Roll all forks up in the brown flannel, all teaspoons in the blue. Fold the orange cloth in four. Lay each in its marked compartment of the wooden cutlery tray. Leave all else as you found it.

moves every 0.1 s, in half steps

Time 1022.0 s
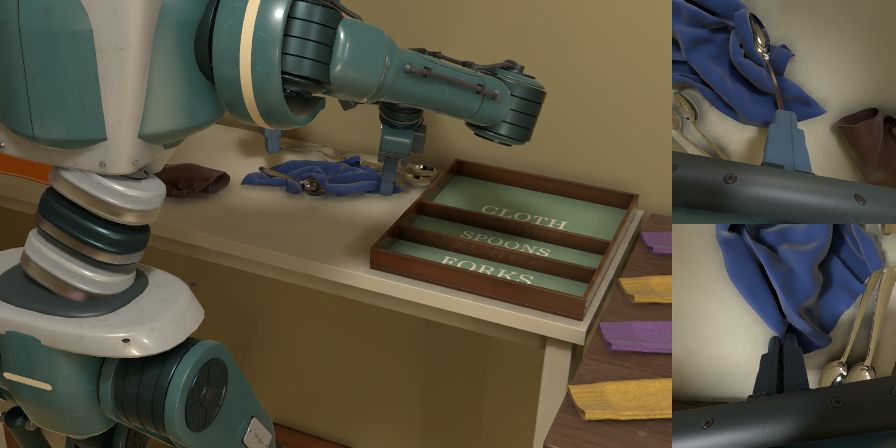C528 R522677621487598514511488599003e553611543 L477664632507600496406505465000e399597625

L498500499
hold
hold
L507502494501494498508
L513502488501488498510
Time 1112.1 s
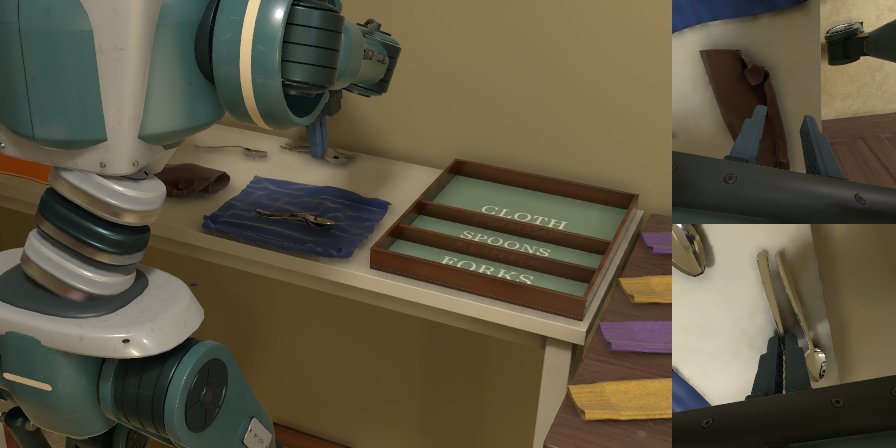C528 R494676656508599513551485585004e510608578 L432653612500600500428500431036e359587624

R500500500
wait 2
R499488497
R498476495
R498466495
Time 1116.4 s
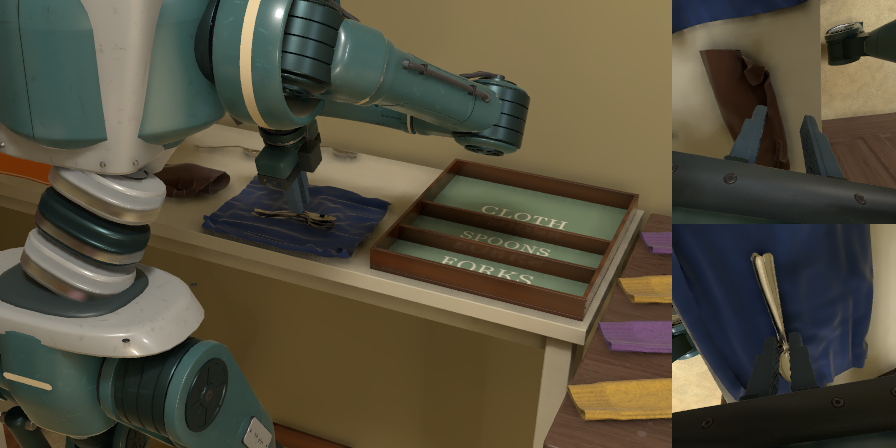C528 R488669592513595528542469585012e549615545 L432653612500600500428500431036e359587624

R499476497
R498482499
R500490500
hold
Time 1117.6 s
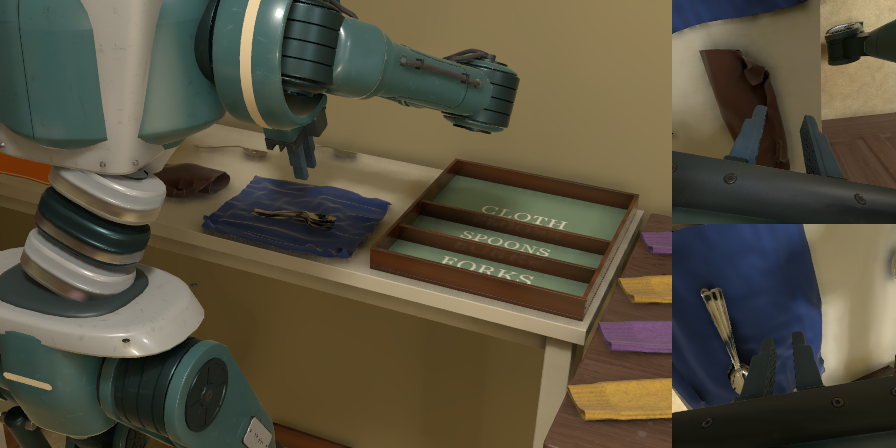C528 R490662610513595528541469586018e546611553 L432653612500600500428500431036e359587624

R511494584500498500500
R512496581501498498500
R510500580503498499500
R511502584502498501500
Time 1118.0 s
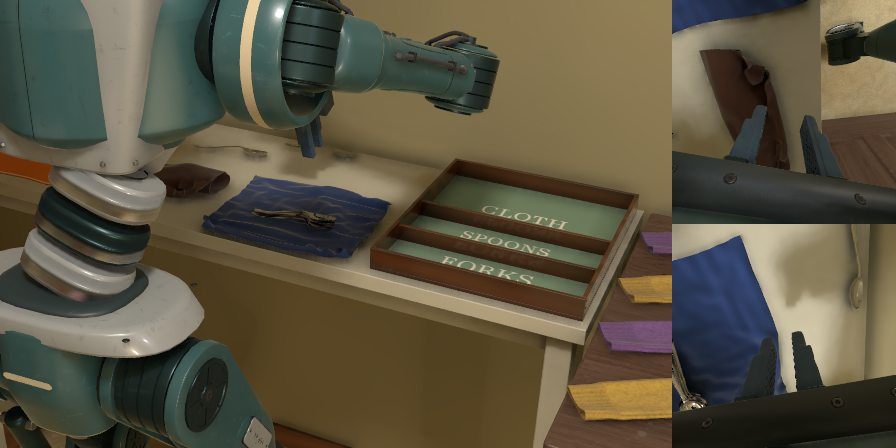C528 R492662628513595529540468586018e540607561 L432653612500600500428500431036e359587624

R514506588502498501500
R513510590503498499500
R514512588501496498500
R512514581
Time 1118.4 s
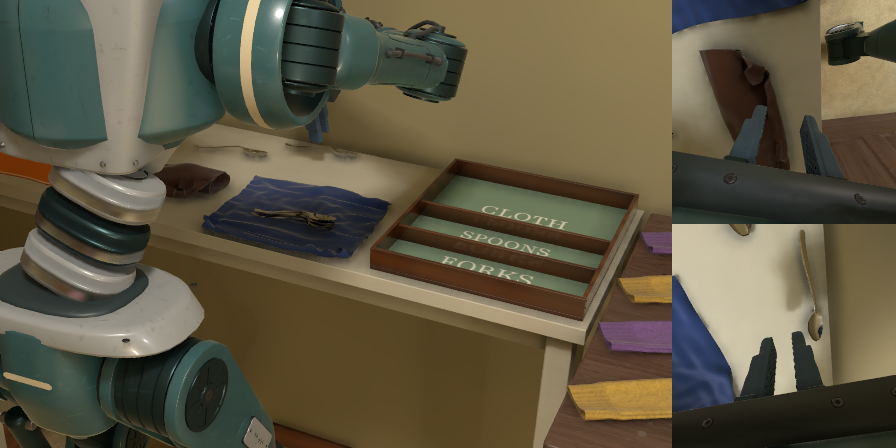C528 R495664648513595529538468587018e530606569 L432653612500600500428500431036e359587624

R511514569
R508514549
R506514528
R501518513
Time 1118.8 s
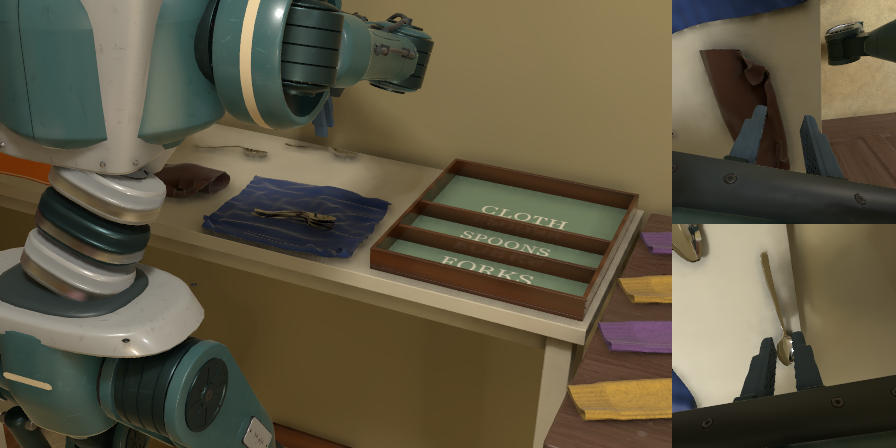C528 R497667659513595529538468587018e521606575 L432653612500600500428500431036e359587624

R500522504
R500520500
R502512501
R502506501
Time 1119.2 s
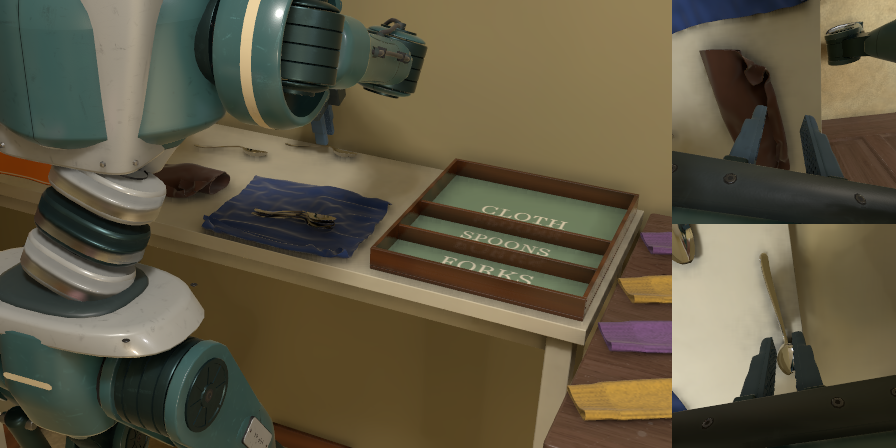C528 R497670660513595529538468587018e519607575 L432653612500600500428500431036e359587624

hold
hold
hold
R500506500
R501512503
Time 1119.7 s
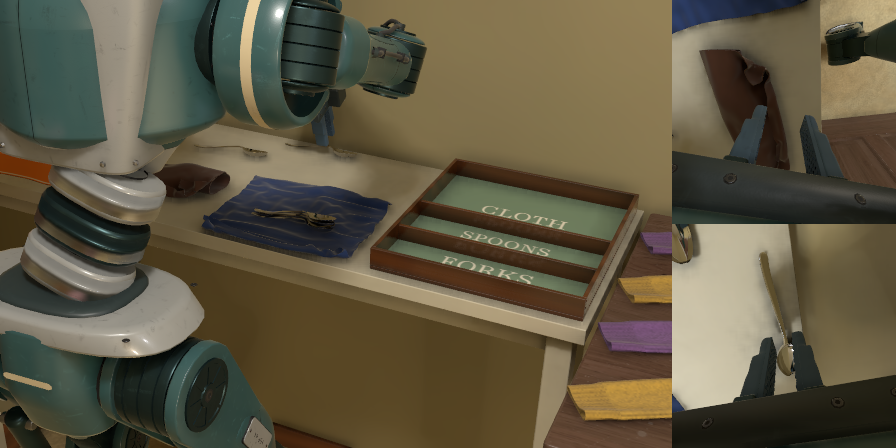C528 R497671660513595529538468587018e519608575 L432653612500600500428500431036e359587624

R501518503
R501520503499498502500
R501518503
R499512502
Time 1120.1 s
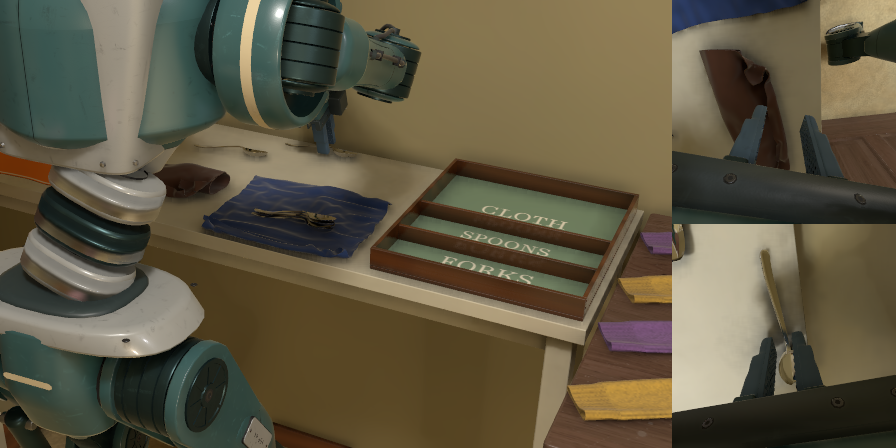C528 R498675660512595529537469587018e517609575 L432653612500600500428500431036e359587624

R499506502498500499500
hold
hold
R500500500502500501496
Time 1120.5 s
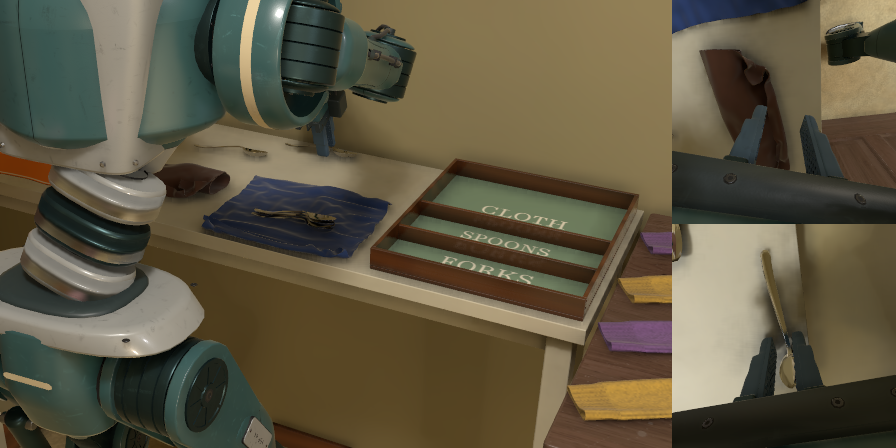C528 R498676660512595528537469588018e515609575 L432653612500600500428500431036e359587624

hold
R500500500500500500496
hold
R500500500500500500497
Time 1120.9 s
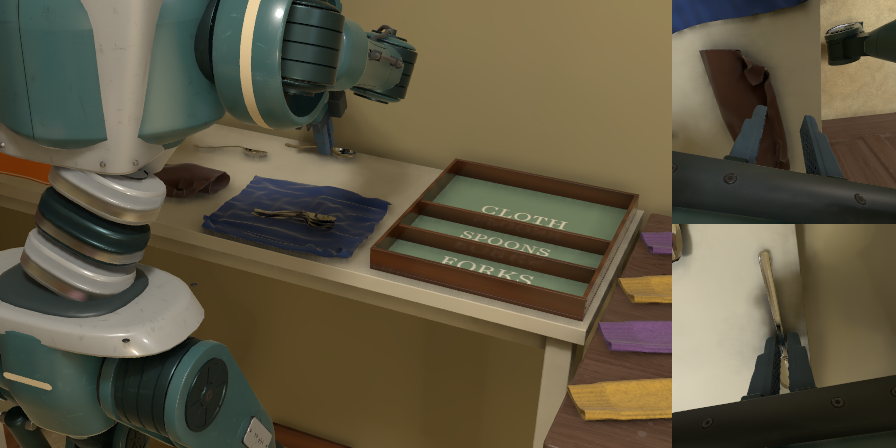C528 R498676661512595529537469587009e516610575 L432653612500600500428500431036e359587624

hold
R500500500500500500497
hold
hold
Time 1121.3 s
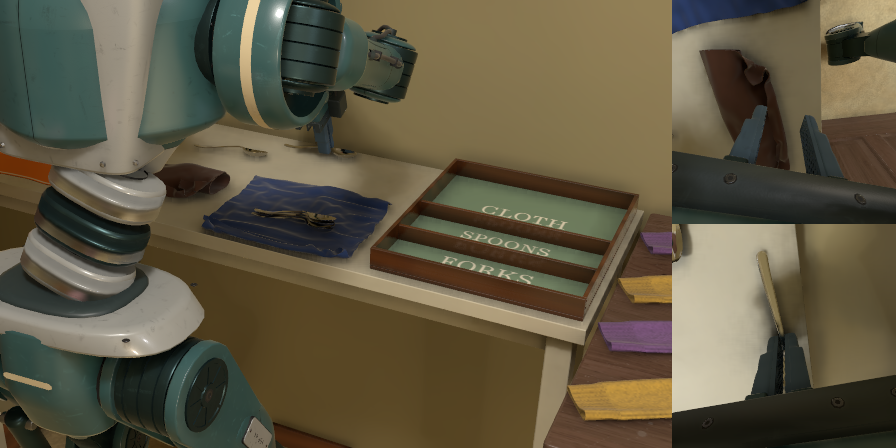C528 R498676661512595529537469587004e516610575 L432653612500600500428500431036e359587624

R500500500500500500505
hold
hold
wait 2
R501488498
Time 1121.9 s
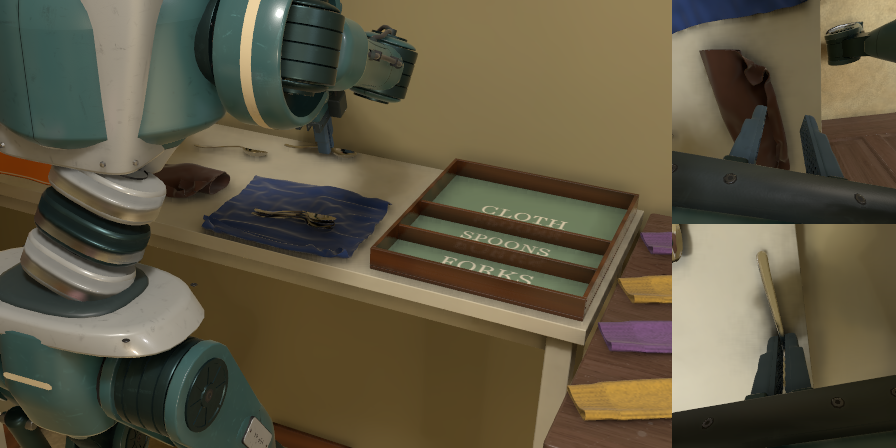C528 R498676661512595529537469587005e516610575 L432653612500600500428500431036e359587624

R500474496
R498464495
R494462489e522480500
R494466478498502499500
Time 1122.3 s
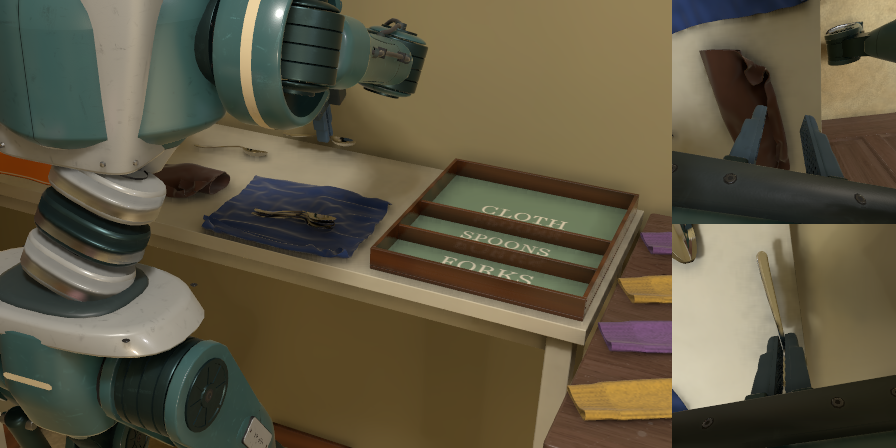C528 R497669659512595529537469587005e520607575 L432653612500600500428500431036e359587624

R495472465
R492478447499504502500
R492480430499504502500
R492482415497504501500
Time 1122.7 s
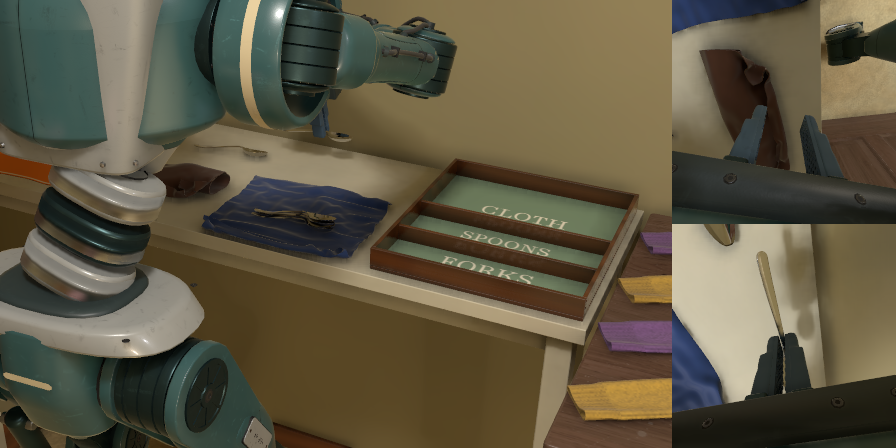C528 R495663648512595529539469587005e530606569 L432653612500600500428500431036e359587624

R490484407497506501500
R490490407
R490494409497502501500e539502464
R488500409
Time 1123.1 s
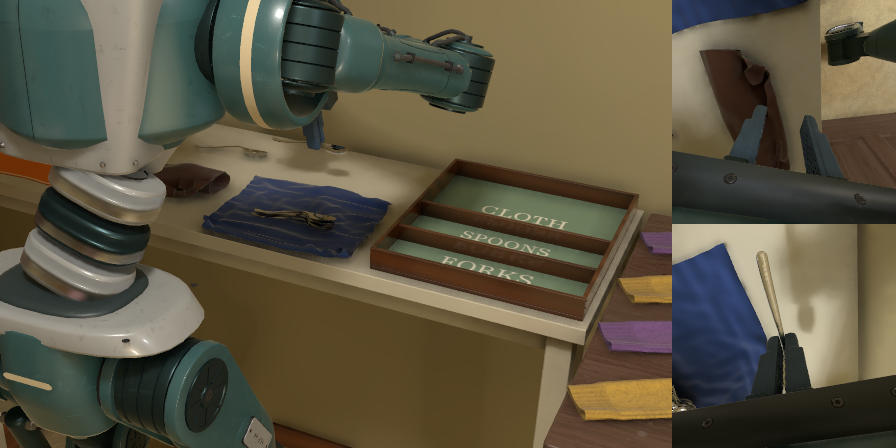C528 R494661630513595528542470586005e541607560 L432653612500600500428500431036e359587624

R487506406
R487512400497500501500
R486514397
R485516405496500500500
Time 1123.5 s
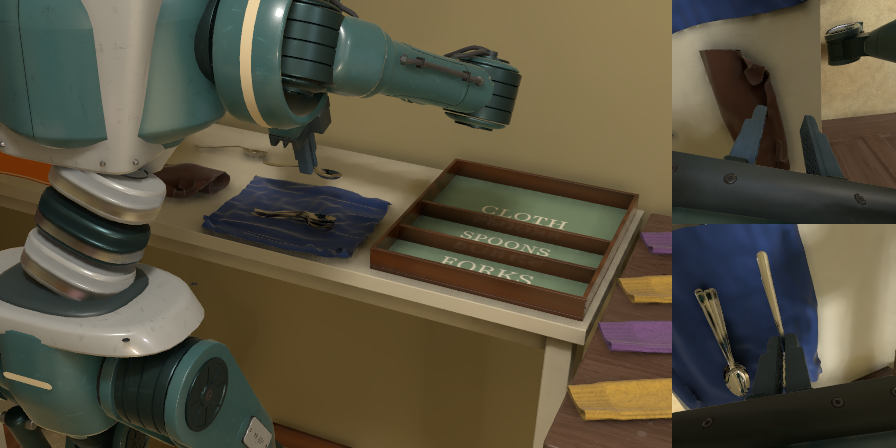C528 R491662606512596527542471586005e547610551 L432653612500600500428500431036e359586624

R488518419
R491518442497500501500
R495518464
R498518484
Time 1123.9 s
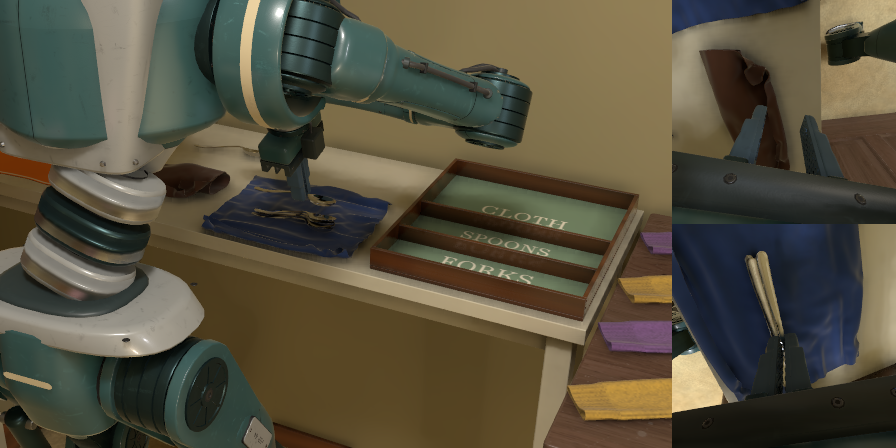C528 R489666593512596525542472586005e550614545 L432653612500600500428500431036e359586624

R500518496
R500518500
R500516500
R498512499
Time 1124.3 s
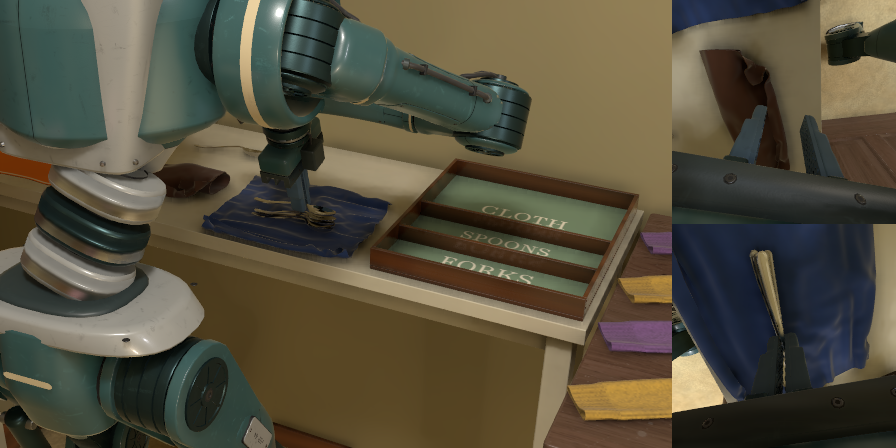C528 R489670592512596525542473586005e549615544 L432653612500600500428500431036e359586624

R500508500e498498504
R499504502
hold
R500500500
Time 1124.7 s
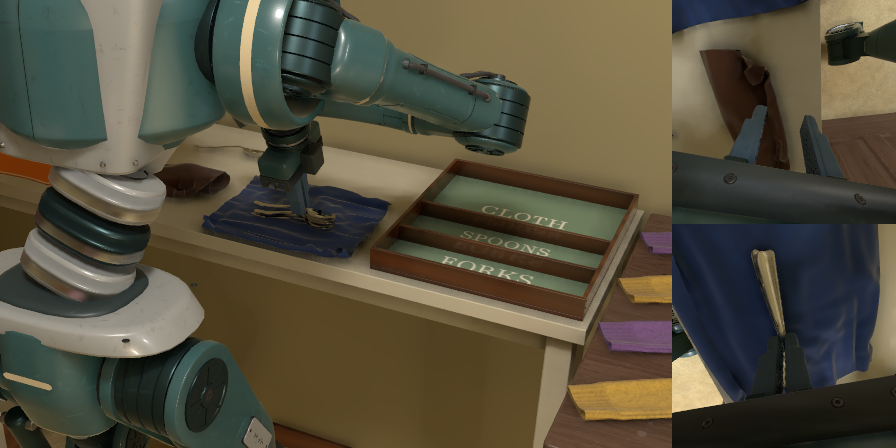C528 R489671592512596525542473586005e549615545 L432653612500600500428500431036e359587624

hold
R500500500500500500510
R500500500500500500507
hold
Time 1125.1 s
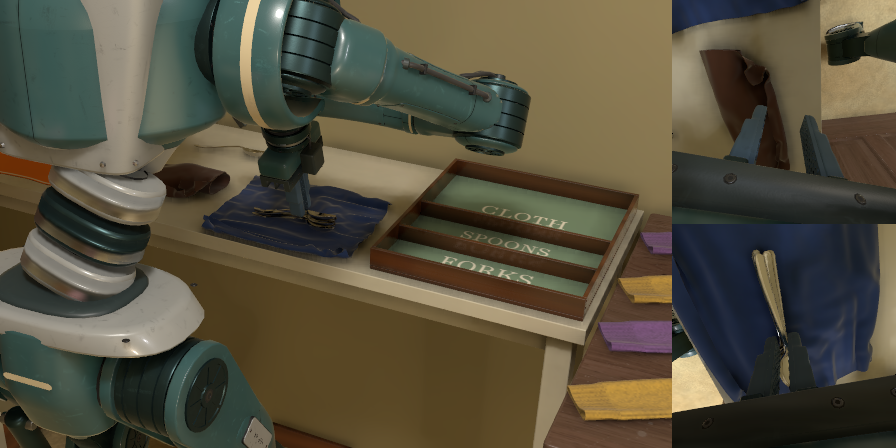C528 R489671592512596525542472586010e549615545 L432653612500600500428500431036e359587624

hold
hold
hold
R500490500 L506502511500498500497
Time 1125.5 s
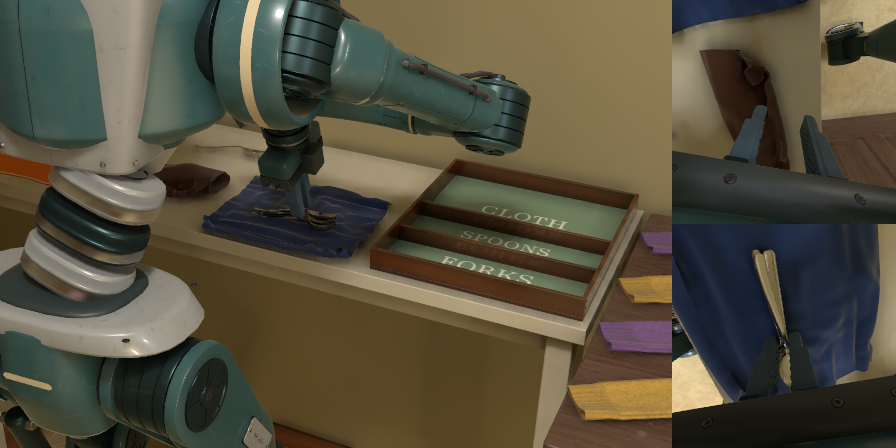C528 R489671592512596525542472586012e549615545 L432653612500600500428500431036e359587624

R499480497 L512504522500496500500
R499472497 L521506539503492499497
R500470496500500500503 L530508553503490499494
R500474494 L537508563503488499500e535496510
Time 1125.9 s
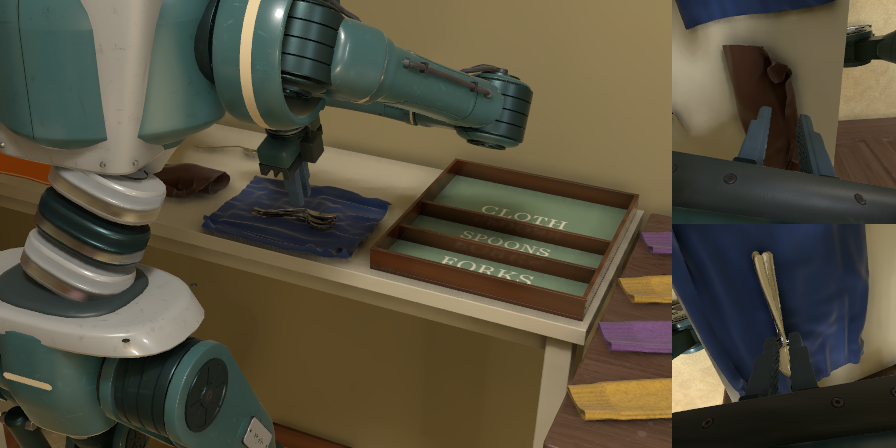C528 R488667592512596525542472586012e550613546 L436654619501600501431501428026e362587625

R506480492497498501505 L539510568503486499497
R517486485493494501500 L537512567503486497500
R529490477491490501505 L536514565503486497500
R540494471488488502500 L536514565503484499500
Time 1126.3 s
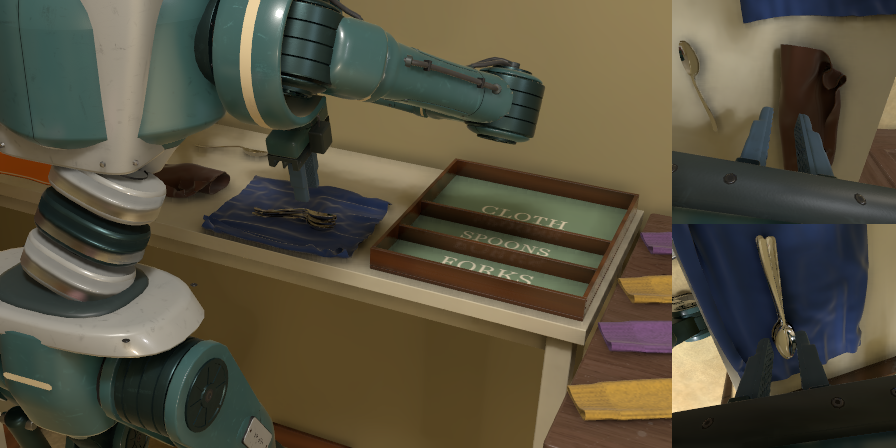C528 R492662588510597522538476589025e553610542 L445657635502600503440503420024e370588627

R548494468486486503505 L536514565503484499497
R546496467488484504500 L535520566503484497500
R543498468488484502500 L537524567505482498500
R537498472490486503500 L536524565505484498500
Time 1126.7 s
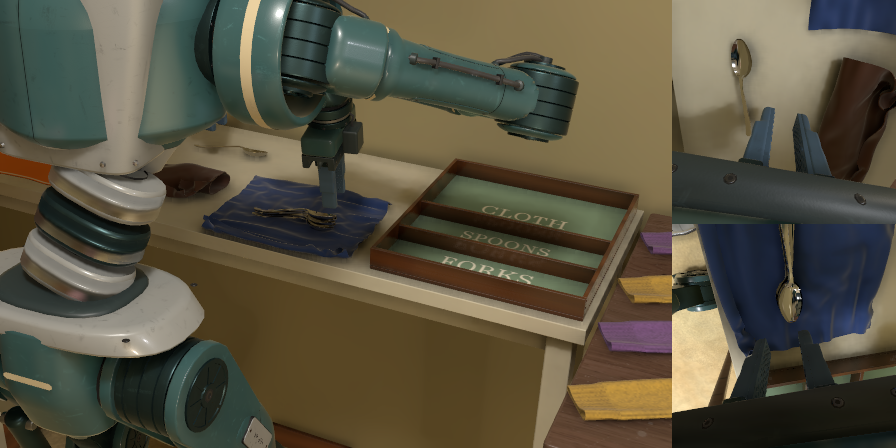C528 R502661581506599513528485595030e560604531 L453661650502600504451505413021e381591628

R534500475490488503503 L533524557503486497500e552512500
R532500474492490503500 L525524545503488499500e540506497
R532500474493490501500 L517522533503492499497
R530500475493490501500 L509524519
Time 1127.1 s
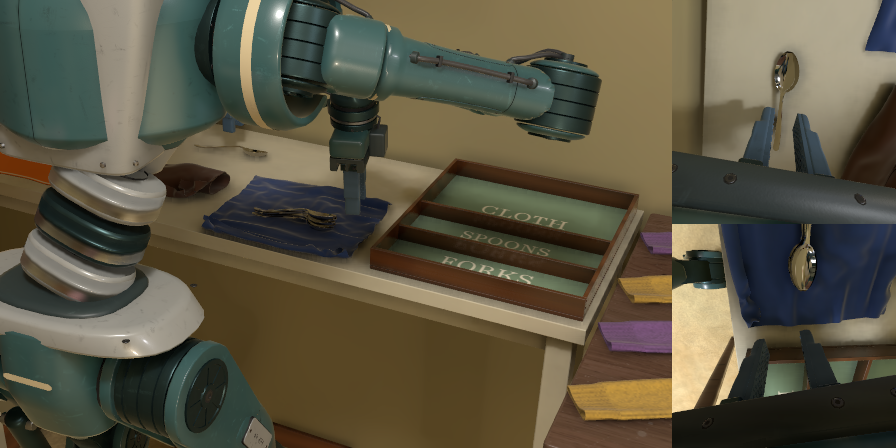C528 R509661576503600508520491598033e564601522 L458666660503600506459507409017e390594627

R524500479493490501503 L505524509
R517500485496492500500 L503522503
R513502490 L501516503
L499508502
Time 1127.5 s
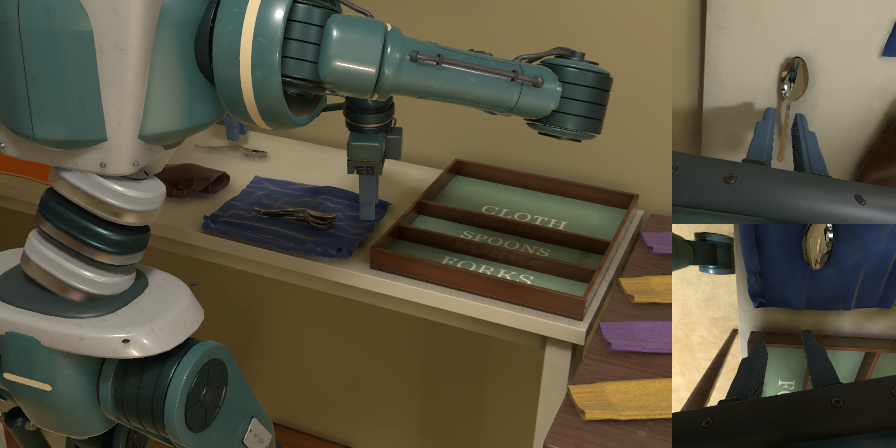C528 R514661572502600505515495599036e565598517 L459670662503600506459507409018e392597626

R501500498 L500502500
hold
hold
L500506500500498500500
L501512498500494500500
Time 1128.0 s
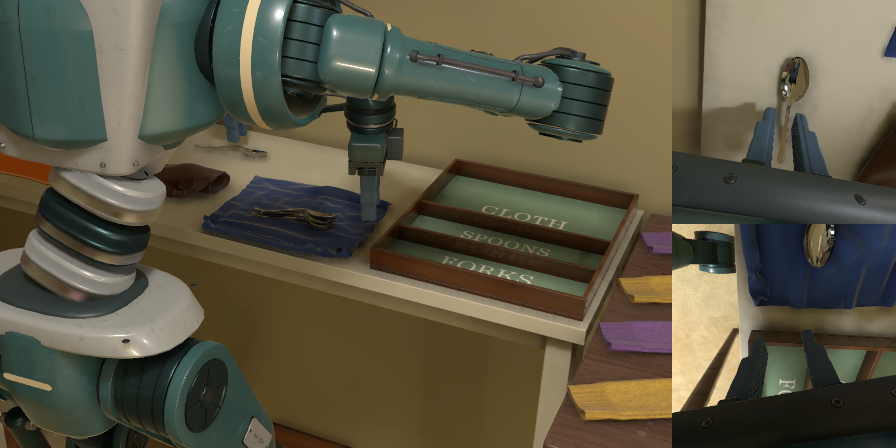C528 R514661572503600505515495599036e566598516 L459671662503600506460507409018e392597626

L502518496500492500500
L502520494500490500500
L502518496500490500500
L501514498500494500500
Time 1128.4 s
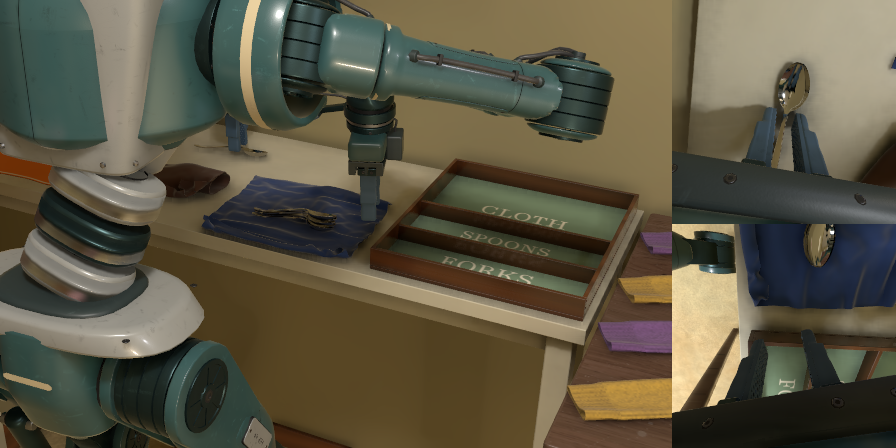C528 R514661572503600505515495599036e566598516 L460675661502600507466507406018e393599626

hold
L501502498500498500500
L500500500500498500496
L500500500
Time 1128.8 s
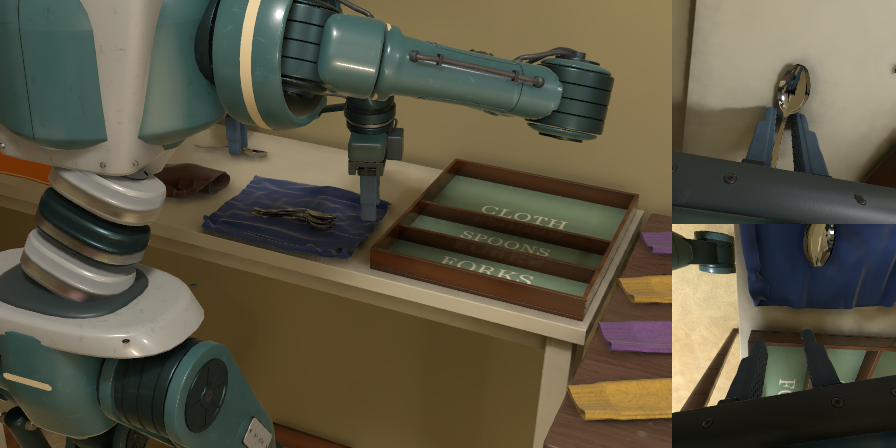C528 R514661572503600505515495599036e565598516 L460676661502600507468507406014e394600626

L500500500500500500496
hold
L500500500500502500497
hold
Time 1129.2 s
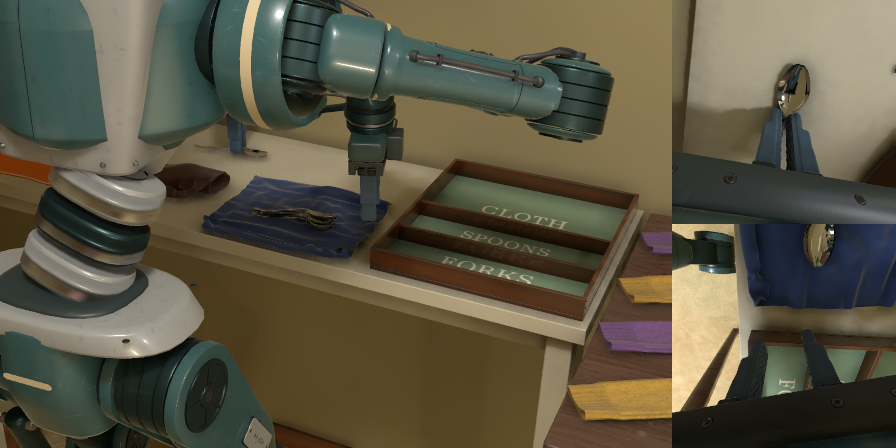C528 R514661572503600505515495599036e565598516 L460676661502600507467507406007e394600626

L500500500500500500497
hold
hold
L500500500500500500505
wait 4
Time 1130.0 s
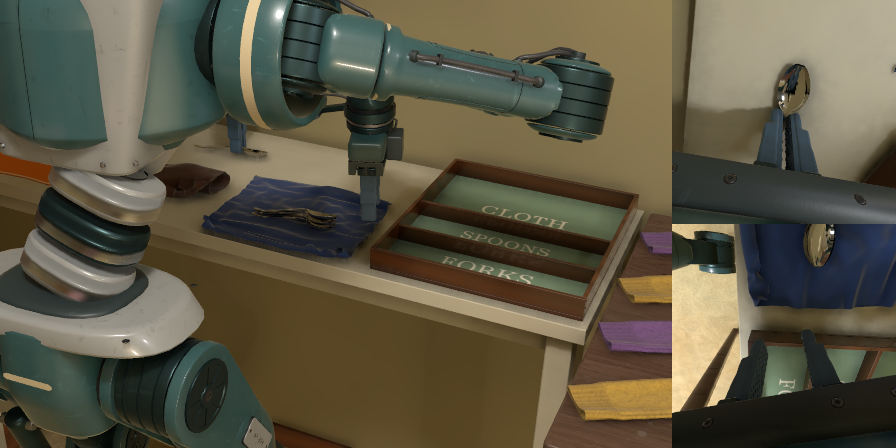C528 R514661572503600505515495599036e566598516 L460676661502600507467507406005e394600626

L501486498
L500472496
L500462494
L500460489
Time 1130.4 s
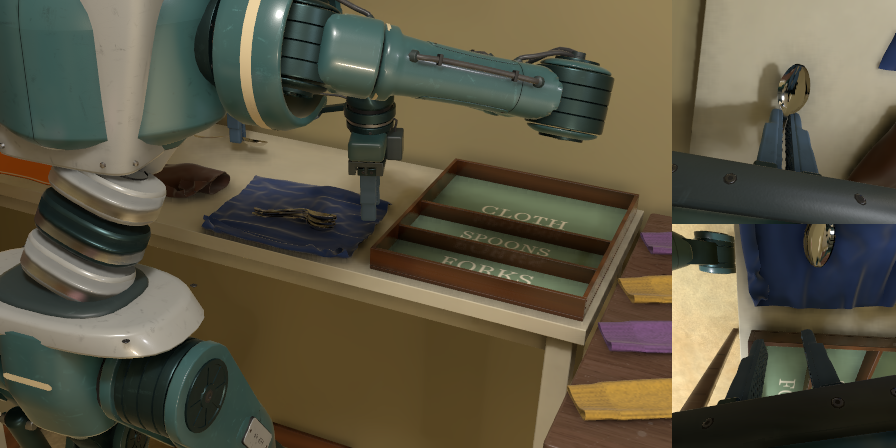C528 R514661572503600505515495599036e566598516 L460670659502600507467507406005e392597626

L507464477
L515472463500502500500
L523476444500504500500e501482503
L531478430500504500500e510482502
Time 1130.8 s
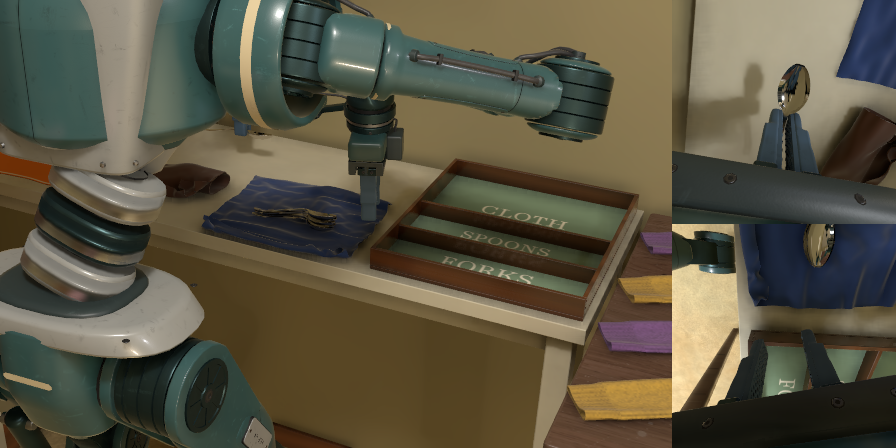C528 R514661572503600505515495599036e566598516 L464664649503600507465508406005e391594627

L538480418500506500500
L541484411498506499500
L538488412497506501500
L537494416
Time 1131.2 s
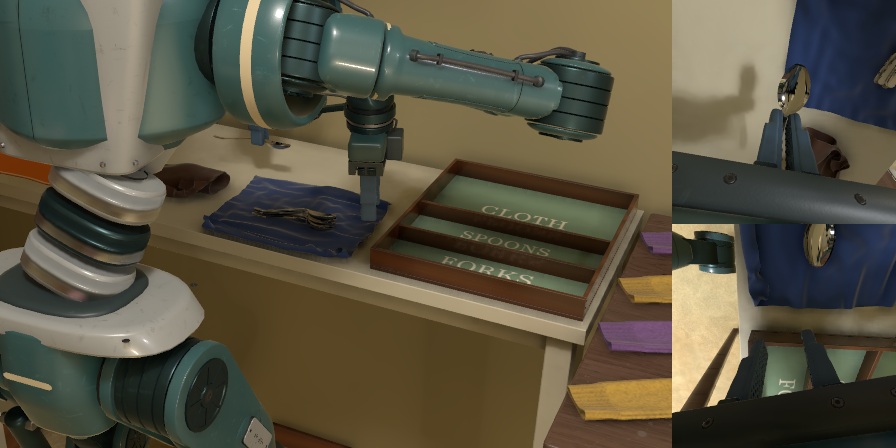C528 R514661572503600505515495599036e565598516 L472660631503600506461507408005e396592627

L536500417500504500500
L535504419500506500500
L534508417e544504488
L536512413500504500500e550506484
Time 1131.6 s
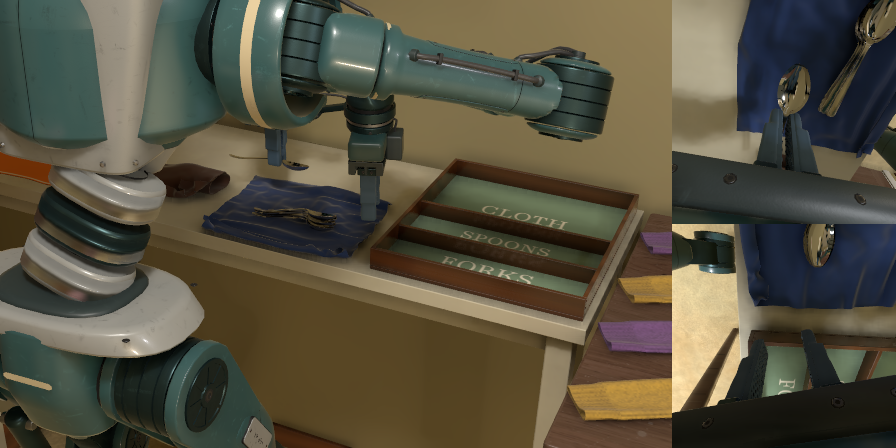C528 R514661572503600505515495599036e565598517 L479661615503600506459507409005e405594625

L537512416e551512480
L532514422498504499500e550512479
L527516433e541514480
L522514446500502500500
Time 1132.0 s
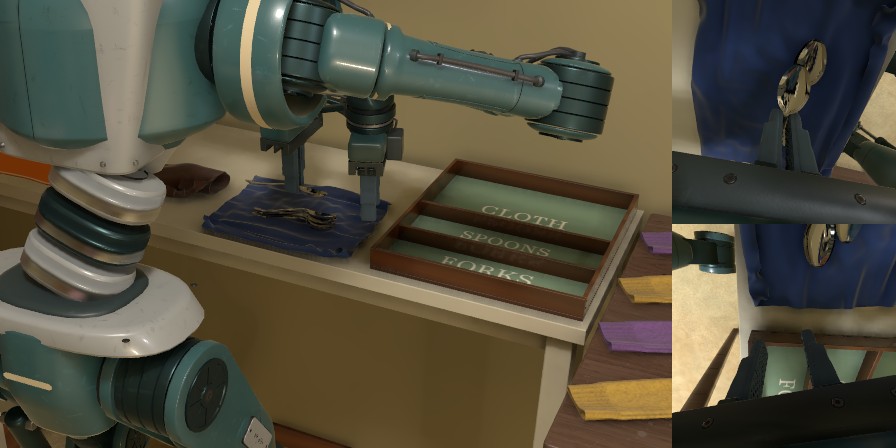C528 R514661572503600505515495599036e565598517 L487665596503600506457507410005e416596620

L514512467
L506512485
L502510494
L501508498
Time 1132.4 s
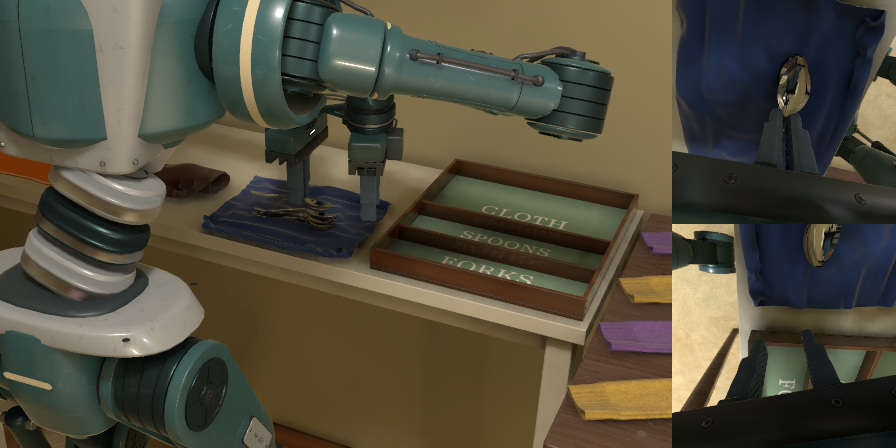C528 R514661572503600505515495599036e565598517 L489667593503600506456507410005e419598618

hold
hold
L500500500
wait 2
L500502500
L500504500
L499508502
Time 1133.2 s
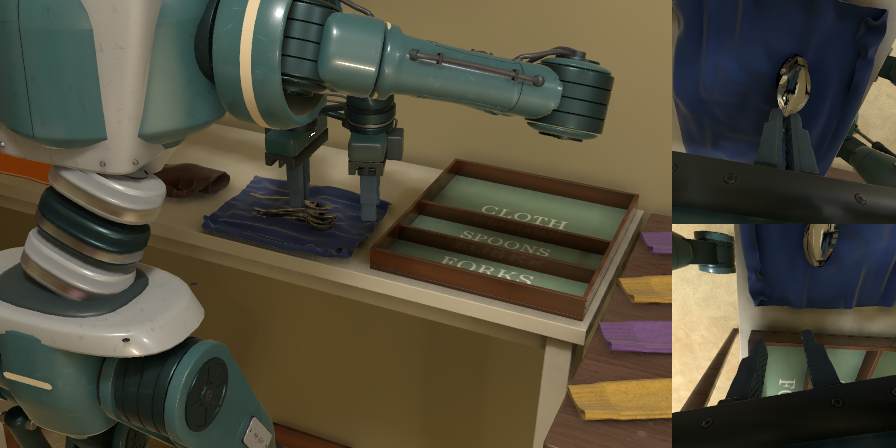C528 R514661572503600505515495599036e565598516 L489668593503600506456507410005e419599618

L499510502
L499510502
L500506500
L500504500
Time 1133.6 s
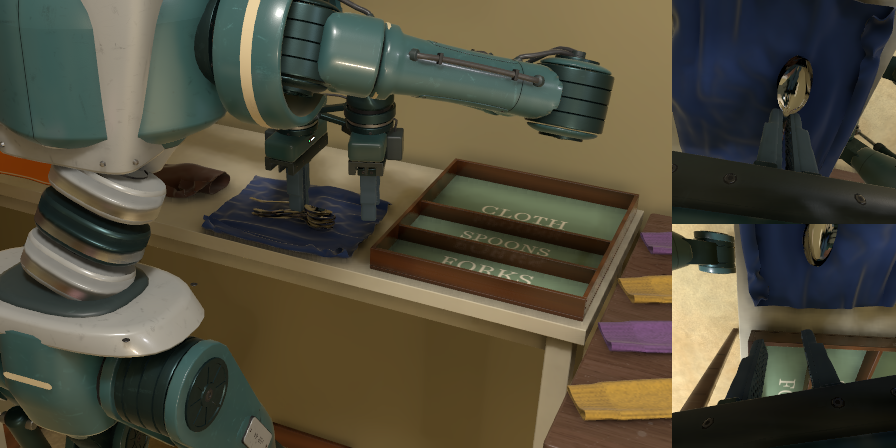C528 R514661572503600505515495599036e565598516 L489670593503600506456507410005e419600618

hold
hold
hold
L500500500500500500510
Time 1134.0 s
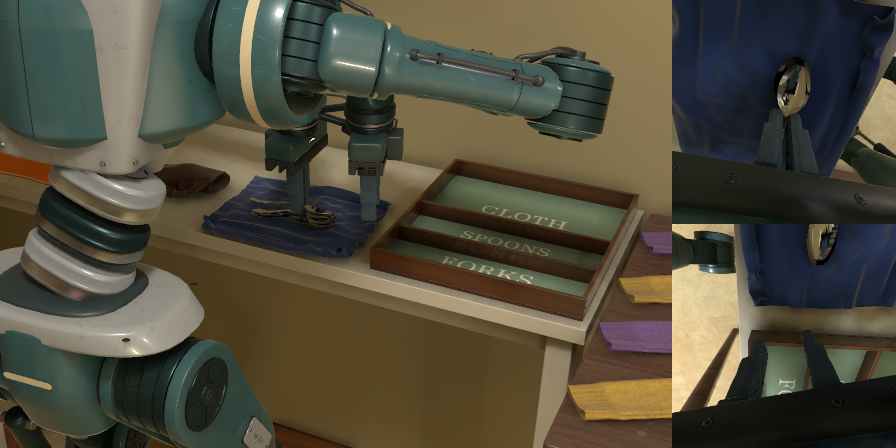C528 R514661572503600505515495599036e565598516 L489670593503600506456507410005e419600618

L500500500500500500508
hold
hold
hold
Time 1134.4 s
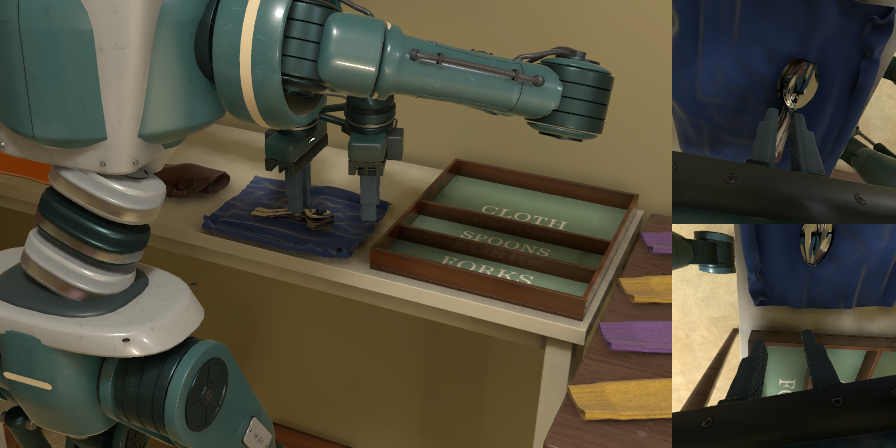C528 R514661572503600505515495599036e565598516 L489670593503600506456507410013e419600618

hold
L498492499
L498482499
L498474499
